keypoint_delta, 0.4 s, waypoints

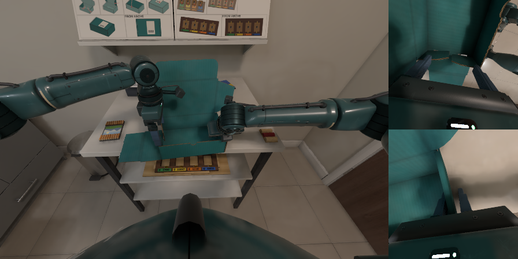R 105 408 399, 3 84 55, 99 -8 8, 24. L -121 351 357, 1 100 0, 8 0 -100, 100. Base. Head -1 44. Camera 432, 0 70 72, 100 0 0

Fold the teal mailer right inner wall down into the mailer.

R503503505506495503458501501 L431482480553498563523494477 B500500500
